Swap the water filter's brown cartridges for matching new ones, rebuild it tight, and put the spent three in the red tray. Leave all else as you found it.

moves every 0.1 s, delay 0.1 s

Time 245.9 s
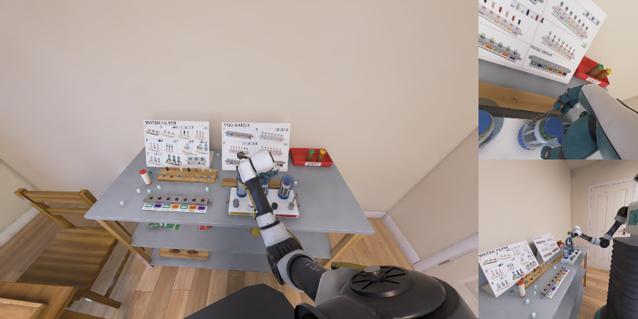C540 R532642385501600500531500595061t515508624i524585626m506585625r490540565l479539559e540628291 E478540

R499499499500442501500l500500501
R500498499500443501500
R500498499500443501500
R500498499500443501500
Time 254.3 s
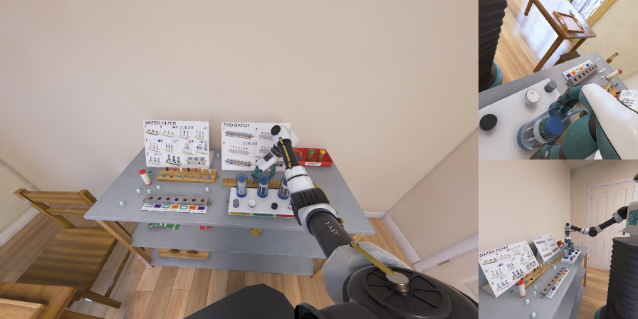C540 R532643385500600500407500462056t515511624i524582626m506582625r490540566l479539560e553602319 E478540

R499498498500505500500t500499500i500495500m500495500
R500499498500522500500i500495500m500495500
R500499498500540499500t501500500i500499500m500499500
R501499498500553499500t501514499i499495499m500496499r500500499l500500499
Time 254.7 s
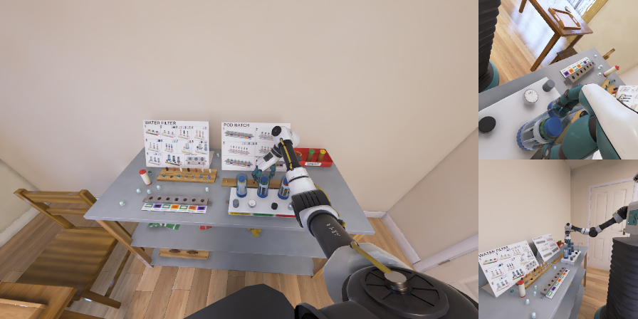C540 R532643385500600500402500480053t514510624i524578626m506577626r490540566l479539560e559608313 E478540

R501499498500557500500t502528495i499489498m500489497r500500497l500500497
R500499498501558500500t504538491i498483497m499483495l501500497
R499499498501558500500i498482496m499482494r500500497
R498498498501558500500t505536491i498480496m499480494r500500497l501501497
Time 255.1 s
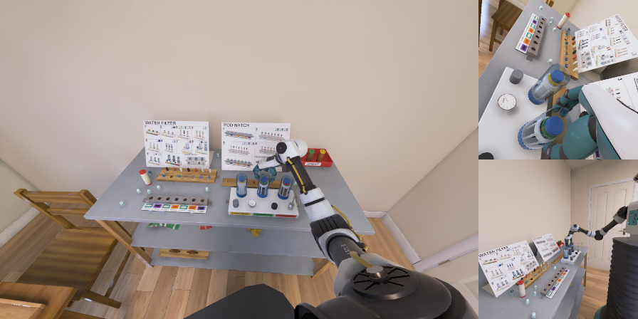C540 R532643385501600500415501553049t514514624i524578625m506578625r490540563l479539557e568618298 E478540

R498498499500558500500t505536490
R498498499500558500500r500500497l500500498
R498498499501558500500r500500497l500500498
R498498498501557499500
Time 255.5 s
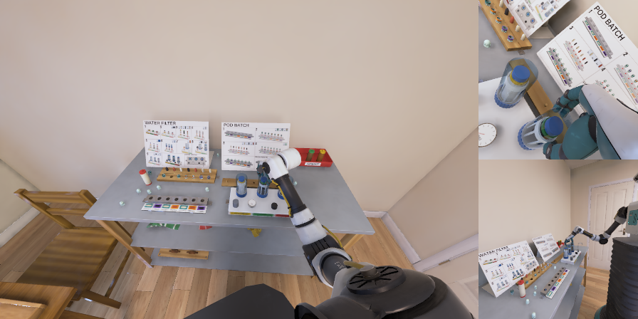C540 R532643385499600499477501597049t514514624i524578625m505577625r490540560l479540554e553628291 E478540

R498499499500558499500
R498499499500558499500r500501498l500501498
R498498499500557499500
R497498499500557499500
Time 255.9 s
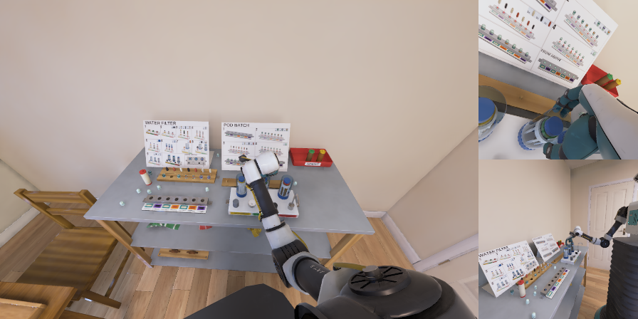C540 R532643385499600500552500585049t514514624i524578625m505578625r490541558l479540552e532627293 E478540

R497498499500557499500t506536490i498480496r499501499l500501499
R497498499500557499500
R497498499500556500500
R498498499500539500500r500502499
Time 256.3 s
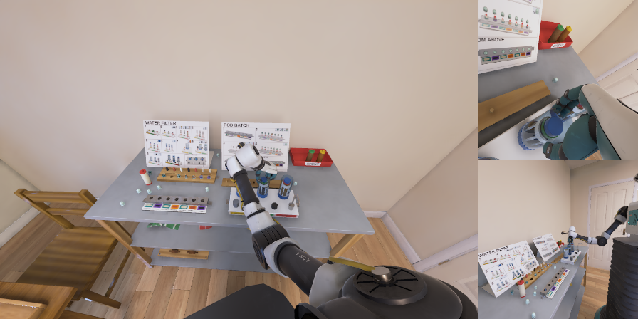C540 R532643385500600500597500525049t514514624i524578625m505578625r490542556l478542551e522616305 E478540

R498498500499518500500
hold
hold
R499498499
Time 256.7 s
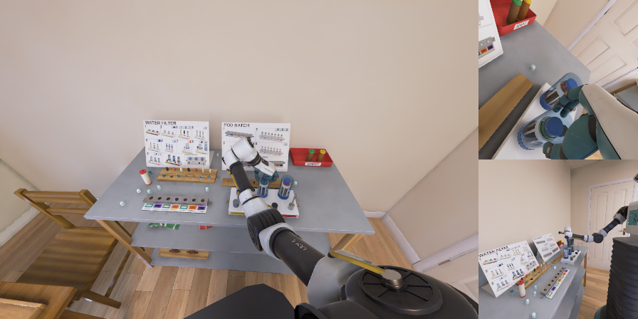C540 R532643385500600500600500500049t514514624i524578625m505578625r490543556l478542551e521613308 E478540

hold
R499498499
hold
hold
R499498499
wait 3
Rt502519497i499490499m500490498
R498498500t499500500i500499500m500499500
R498497500500499500500t500498500i500502500m500502500
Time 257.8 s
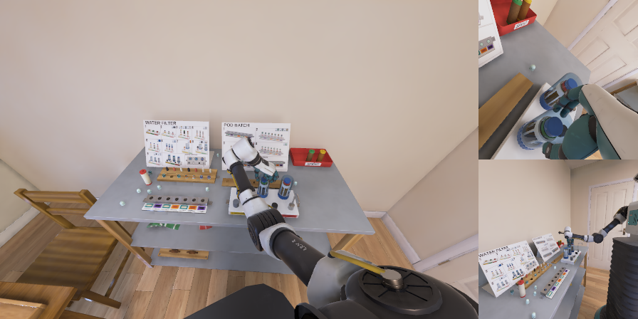C540 R532643385500600500600500500051t515513624i524579626m505578626r490543556l478542551e521613308 E478540

R498498499501495500500t500496500i500504500m500504500
R499498499501477500500t501493500i500507500m500507500r500499502l500499501
R499498498500458500500t501495500i500506500m501506500r500496503l501498505
R500498498500446500500t500499500i500502500r500499505l500499504
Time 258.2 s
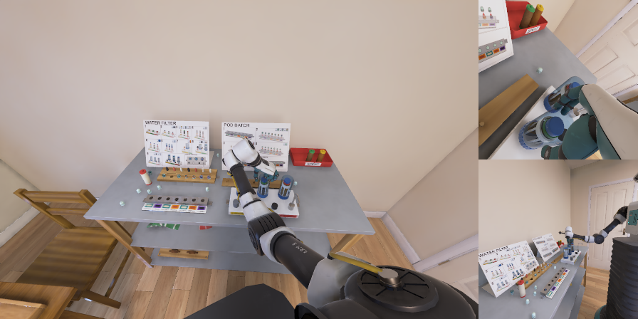C540 R532643385499600500596501528064t515507624i524586626m505585626r490541557l478540552e523618302 E478540

R501498498500443500500t500502500i500498500m501499500r500499503l501498504
R501498498501443500500r500501505l501499504
R500498499501443500500l501499504
R499499499500443500500t500501500r500501503
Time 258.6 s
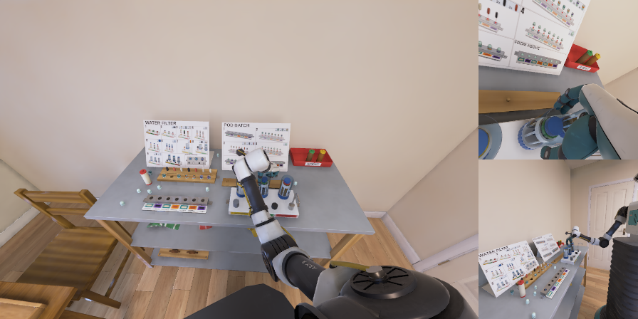C540 R532643385500600500548500587061t515509624i524584626m506584626r490541563l479539558e535628292 E478540

R499499499500443500500r500500502
R500499499500443500500
R500498498500443500500
R500498498500443501500r500499501
